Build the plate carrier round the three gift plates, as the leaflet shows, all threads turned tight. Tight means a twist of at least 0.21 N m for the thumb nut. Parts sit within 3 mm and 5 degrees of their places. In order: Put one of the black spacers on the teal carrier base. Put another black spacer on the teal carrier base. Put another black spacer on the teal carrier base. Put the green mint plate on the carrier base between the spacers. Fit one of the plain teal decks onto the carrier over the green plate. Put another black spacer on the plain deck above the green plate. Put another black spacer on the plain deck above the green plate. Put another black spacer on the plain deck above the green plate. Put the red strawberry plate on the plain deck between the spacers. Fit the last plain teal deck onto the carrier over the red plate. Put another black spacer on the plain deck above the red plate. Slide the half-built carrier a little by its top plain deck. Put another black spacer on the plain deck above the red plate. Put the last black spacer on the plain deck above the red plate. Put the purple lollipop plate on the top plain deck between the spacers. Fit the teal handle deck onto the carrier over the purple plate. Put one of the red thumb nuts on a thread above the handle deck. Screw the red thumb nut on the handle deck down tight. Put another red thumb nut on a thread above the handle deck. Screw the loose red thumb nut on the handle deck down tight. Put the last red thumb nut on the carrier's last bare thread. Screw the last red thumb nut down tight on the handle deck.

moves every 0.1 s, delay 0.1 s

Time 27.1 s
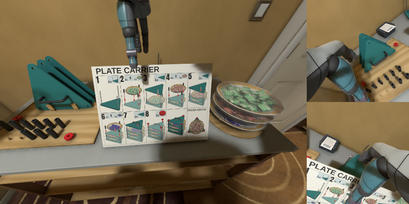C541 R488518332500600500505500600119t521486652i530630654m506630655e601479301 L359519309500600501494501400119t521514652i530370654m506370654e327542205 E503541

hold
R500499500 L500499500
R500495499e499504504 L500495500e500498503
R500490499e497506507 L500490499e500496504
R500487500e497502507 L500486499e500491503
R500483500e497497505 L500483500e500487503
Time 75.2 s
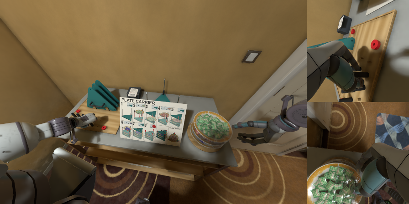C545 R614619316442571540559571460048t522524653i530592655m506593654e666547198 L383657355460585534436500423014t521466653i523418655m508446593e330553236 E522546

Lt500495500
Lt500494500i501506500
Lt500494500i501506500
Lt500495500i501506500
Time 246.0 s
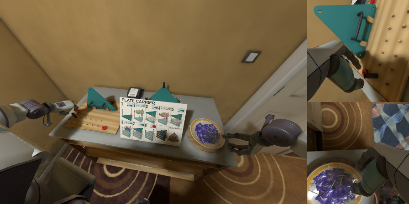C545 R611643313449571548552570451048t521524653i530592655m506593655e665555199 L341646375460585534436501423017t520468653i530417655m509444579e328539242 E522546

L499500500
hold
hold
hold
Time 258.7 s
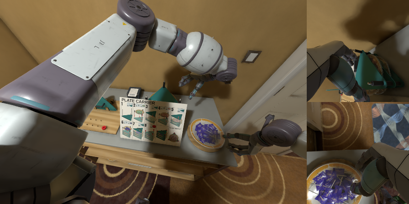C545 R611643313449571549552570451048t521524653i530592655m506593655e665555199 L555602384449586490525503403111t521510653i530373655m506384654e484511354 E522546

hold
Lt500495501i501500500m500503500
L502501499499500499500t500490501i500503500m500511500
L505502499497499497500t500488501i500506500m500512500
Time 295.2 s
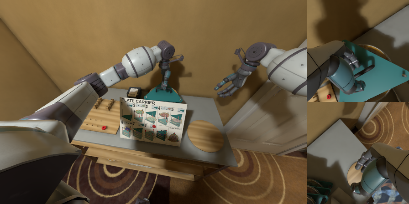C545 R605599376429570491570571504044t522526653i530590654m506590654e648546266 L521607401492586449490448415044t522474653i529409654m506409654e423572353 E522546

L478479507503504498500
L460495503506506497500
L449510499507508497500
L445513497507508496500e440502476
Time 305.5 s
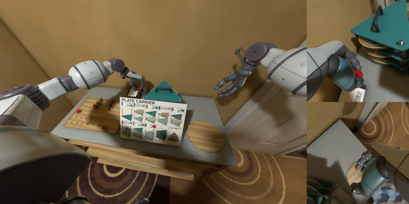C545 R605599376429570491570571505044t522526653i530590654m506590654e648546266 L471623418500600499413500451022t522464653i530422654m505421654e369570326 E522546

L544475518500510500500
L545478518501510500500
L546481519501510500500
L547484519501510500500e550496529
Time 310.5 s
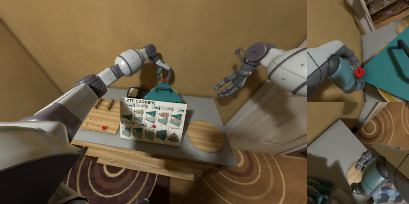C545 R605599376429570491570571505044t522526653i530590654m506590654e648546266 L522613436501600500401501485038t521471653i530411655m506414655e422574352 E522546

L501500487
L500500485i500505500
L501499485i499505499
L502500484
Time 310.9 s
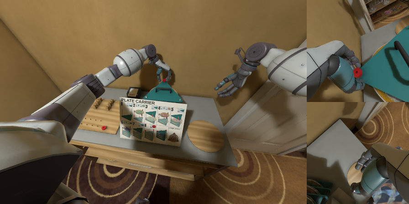C545 R605599376429570491570571504044t522526653i530590654m506590654e647546266 L521613432501600500401501485038t521471653i530413655m506411655e418574351 E522546

L498500484i500499500m500505499
L495500486
L503500496m501506498
L513500507m501507498
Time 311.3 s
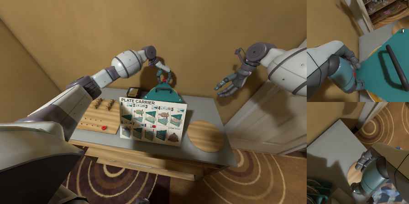C545 R605599376429570491570571504044t522526653i530590654m506590654e647546266 L521613426501600500401501485038t521471653i530415655m505410655e413575350 E522546

L520500513
L522501513m500501500
L511501511m500498501
L496499509
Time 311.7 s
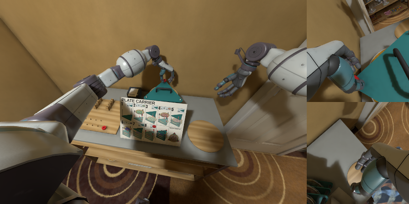C545 R605599376429570491570571504044t522526653i530590654m506590654e648546266 L529613430501600499401501485036t522471653i530414655m506417654e423575352 E522546

L492499511t496495500m499498501
L494500515t494495499
L501500516t493494499m500499500
L505501515
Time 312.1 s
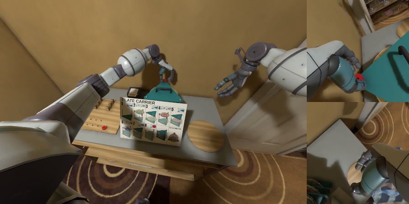C545 R605598376429570491570571505044t522526653i530590654m506590654e648546267 L527613435501600499401501485040t525475654i530414655m506414655e425574354 E522546

L498501510t495491498
L487500504t498490498e491496499
L478499502e483497498
L476498501t502500501
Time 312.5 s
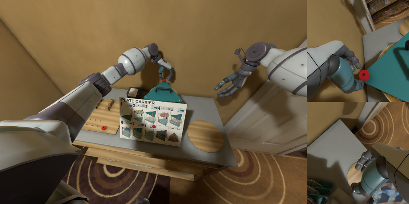C546 R605599376429570491570571504044t522526653i530590654m506590654e647546266 L524614439500600499401500485034t518468652i530414655m506414655e426573353 E522546

L487502498t503504501
L503501494
L507502489i500508499
L505501484i501508499
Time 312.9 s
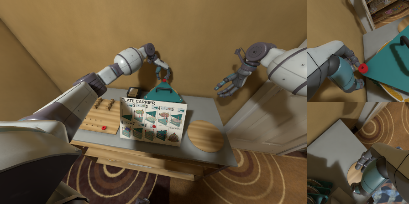C545 R605599376429570491570571505044t522526653i530590654m506590654e648546266 L520613438501600500401501485038t521469653i529409655m506414655e422573353 E522546

L501500484
L500499485i501507499
L501500485i500506499
L501501485
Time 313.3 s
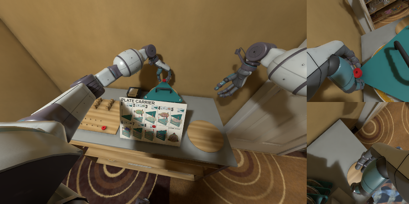C545 R605599376429570491570571505044t522526653i530590654m506590654e648546266 L522613432501600500401501485037t521470653i530414655m506412655e418574351 E522546

L498501485i499499500m500505499
L495499486i500497500
L503499495i500497500m500506498
L513500506i500498500m500507498
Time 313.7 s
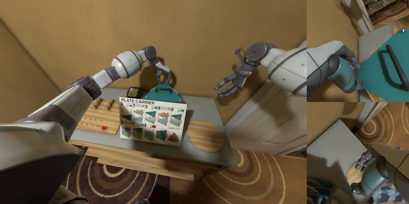C546 R605599376429570491570571504044t522526653i530590654m506590654e647546266 L521613426501600500401501485036t521470653i530416654m506410656e413576349 E522546

L520501513
L522501514m500501500
L511500512m500498500
L497499509m500497501e502494502
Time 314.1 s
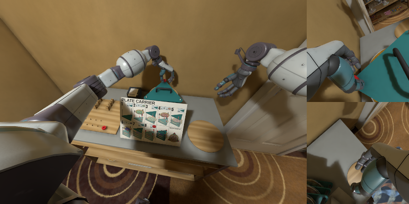C545 R605599376429570491570571504044t522526653i530590654m506590654e648546266 L528613430501600499401501485035t522471653i530414654m506417654e423575352 E522546

L492500511
L493500515t494495499
L501501515t493494499
L506500515t493493499
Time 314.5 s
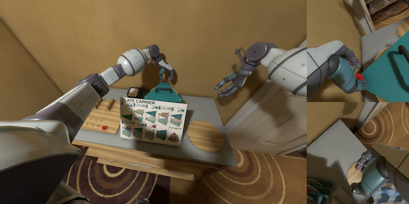C545 R605598376429570491570571505044t522526653i530590654m506590654e648546267 L527613435501600500401501485040t525475654i530414654m506414655e425574354 E522546

L499500510t495491499
L487500504t498490499
L477499502t501492499
L476499501t502500500
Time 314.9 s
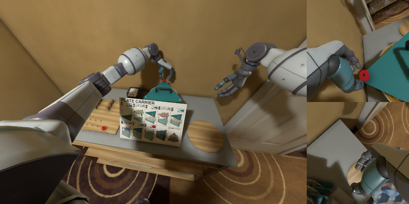C546 R605599376429570491570571504044t522526653i530590654m506590654e647546266 L524614439501600499401500485034t518468653i530414654m506414655e426573353 E522546

L488500498t503504500
L503502493i500504500
L507502488i500507500
L505501485i501507499
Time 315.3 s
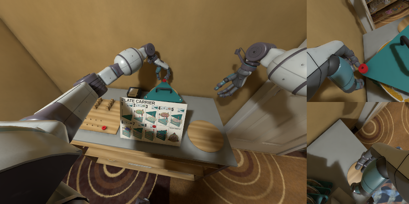C545 R605599376429570491570571504044t522526653i530590654m506590654e648546266 L520613438501600500401501485037t521469653i529409655m506414655e422573353 E522546

L501500484i501507499
L500500485
L500500485i500506499
L501501485e490500497
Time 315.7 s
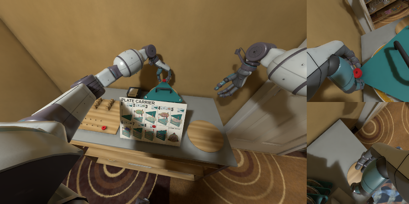C545 R605599376429570491570571505044t522526653i530590654m506590654e648546266 L522613432501600500401501485036t521470653i530414655m505412655e418575351 E522546

L498501485i500499500m501505499
L495500486i500497500m501506498
L503500495i500497501m501507498
L513500506m500507498
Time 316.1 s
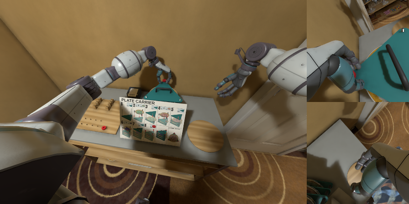C545 R605599376429570491570571504044t522526653i530590654m506590654e647546266 L521613426501600500401501485036t521470653i530416654m506410655e413575350 E522546

L520500513i500499500
L522501514m500501500
L511500511m500498501
L497499509m500497501
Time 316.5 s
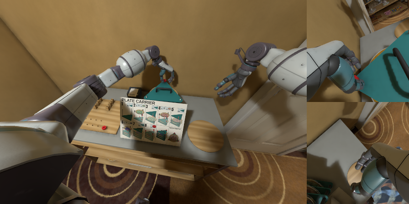C545 R605599376429570491570571504044t522526653i530590654m506590654e648546266 L528614430501600499401501485035t522471653i530414654m506417654e423575352 E522546

L492500511
L494501515t494495500
L501501516
L505501515t493493499
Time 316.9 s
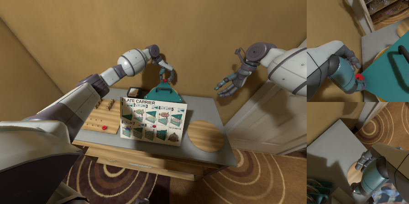C545 R605598376429570491570571505044t522526653i530590654m506590654e648546267 L527613435501600499401501485040t525475654i530414654m506414655e425574354 E522546

L498500510t495490498
L488499504t498490498
L486499501t500492499
Lt502500500
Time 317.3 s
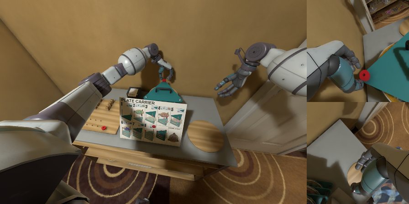C546 R605599376429570491570571504044t522526653i530590654m506590654e647546266 L524613439501600500401501485034t518468653i530414654m506414655e426573353 E522546

Lt503503501
Lt503504501
hold
Lt501502500
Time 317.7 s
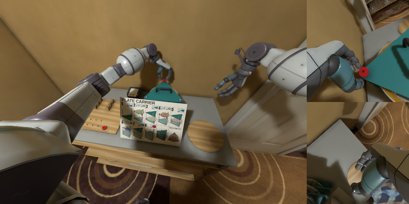C545 R605599376429570491570571505044t522526653i530590654m506590654e648546266 L523614439501600500401501485034t521468653i530414654m506414655e426573354 E522546

L495499500t500501500
L486500501e489497499
L485501500500499500500
L497501496
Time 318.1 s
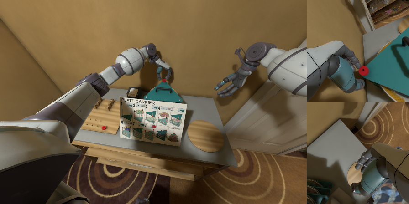C545 R605599376429570491570571505044t522526653i530590654m506590654e647546266 L521613439501600500401501485036t521470653i530413655m506414655e423573353 E522546

L506501491
L507501487i500506499
L503500485i500506500
L501499484i500506500
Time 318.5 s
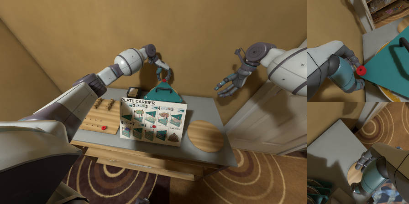C546 R605599376429570491570571504044t522526653i530590654m506590654e647546266 L521614436501600500401501484037t521470653i530411655m506414655e421573352 E522546

L500500485i500506499
L501501485i500506499
L500501485i500502499m500503499
L497500485i500498500m500505499
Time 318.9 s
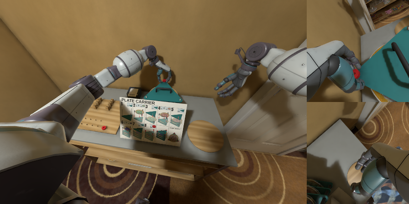C545 R605599376429570491570571505044t522526653i530590654m506590654e648546266 L522614430501600500401501484036t521470653i530417654m506410655e417575351 E522546

L499500490i500496500m500506498
L508500501
L517500510m501506498
L522501513
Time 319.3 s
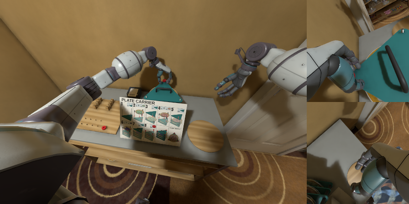C545 R605599376429570491570571505044t522526653i530590654m506590654e648546266 L523614427501600500401501484036t521470653i530414654m506414654e416576350 E522546

L517501513m500499501
L503500510
L493499510m500498501
L492500513t494496499m500499500
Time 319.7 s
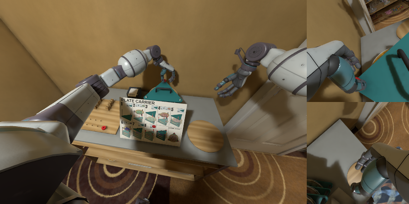C545 R605599376429570491570571504044t522526653i530590654m506590654e647546266 L529614431500600499401500484039t526474654i530414654m506415654e423575352 E522546

L497500516t493495499m500499500
L504500516t492494499
L503501512t493492498e509493504
L493500507t496490498
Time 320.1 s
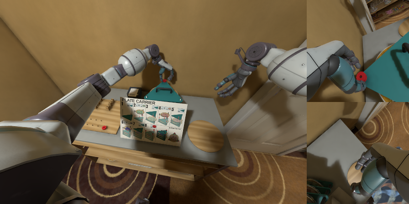C545 R605598376429570491570571505044t522526653i530590654m506590654e648546266 L527614437501600499401501484041t521476654i530414654m506414654e427574354 E522546

L482499503t500491498
L476500501t502497500
L481500500t503502501
L496499496t503504501
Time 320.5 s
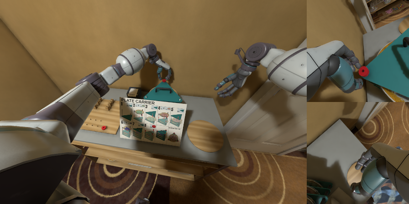C545 R605599376429570491570571504044t522526653i530590654m506590654e647546266 L521614439501600500401501485032t518466652i530413654m506414654e423573353 E522546

L506501491i500506500
L507501486i501507500
L504500484i501506499
L501499484i501506499
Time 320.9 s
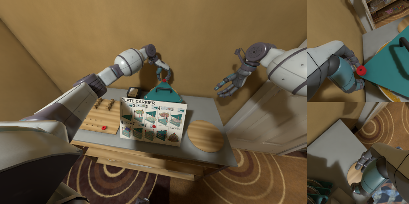C546 R605599376429570491570571504044t522526653i530590655m506590654e647546266 L521614436501600500401501484037t521470653i529411655m506414654e421574352 E522546

L500500485i500506499
L501501485
L500501485i499500500
L496501485i500497500m500505499
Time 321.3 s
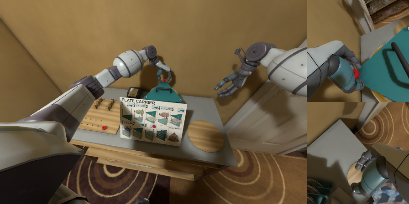C545 R605599376429570491570571505044t522526653i530590654m506590654e648546266 L522614430501600500401501484036t521470653i530417654m505410655e417575351 E522546

L498500490
L508500501m500506498
L517500510m501506498e521495508
L522501513e525494509
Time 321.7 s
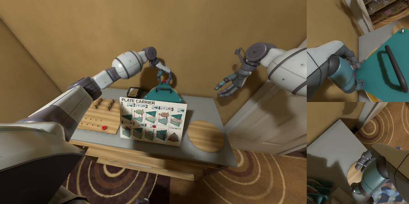C545 R605599376429570491570571505044t522526653i530590654m506590654e648546266 L523614427501600500401501484036t521470653i530415654m506413654e416576350 E522546

L517501513m500499500
L504500510m500497501
L493499510
L492500513t495496500m500499501
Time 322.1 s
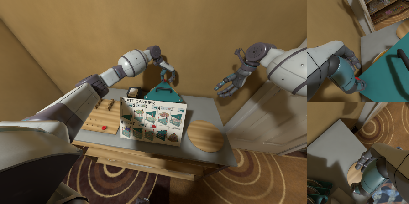C545 R605599376429570491570571504044t522526653i530590654m506590654e647546266 L529614432500600499401500484039t526474654i530414654m506415654e423574353 E522546

L497501516t493495499
L504501516t493494499
L503501513t493491499
L493499507t496490499
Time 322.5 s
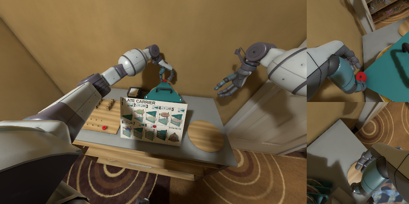C545 R605599376429570491570571505044t522526653i530590654m506590654e648546266 L527614437501600499401501484042t522476654i530414654m506414655e427574354 E522546

L482499502t499490499
L475499501t501495499
L481500500t503502500
L496500496t503504500
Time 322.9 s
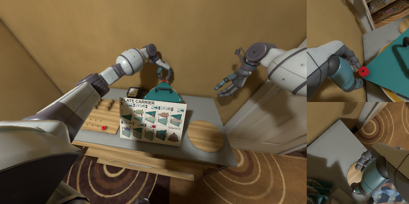C545 R605599376429570491570571505044t522526653i530590654m506590654e647546266 L521614439501600500401501484031t518466653i530414654m506414655e423573353 E522546

L506501491
L507501486i500507500
L504500484i500506500
L501500484i500506500e490500498
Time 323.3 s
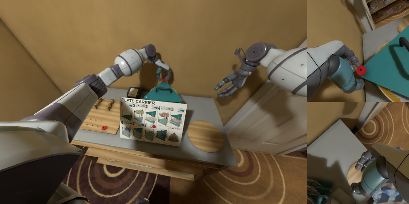C546 R605599376429570491570571504044t522526653i530590654m506590654e647546266 L521614436501600500401501484037t521469653i530411655m506414655e421574352 E522546

L500500485i500506499
L501500485
L500501485i500501499
L496500485i500497500m500505499
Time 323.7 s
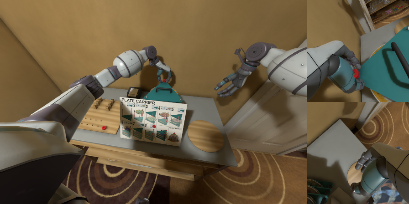C545 R605599376429570491570571505044t522526653i530590654m506590654e648546266 L522614430501600500401501484035t521469653i530417655m506410656e417575351 E522546

L498500490m500505498
L507500501m500506498
L517500510
L523500514m500503499
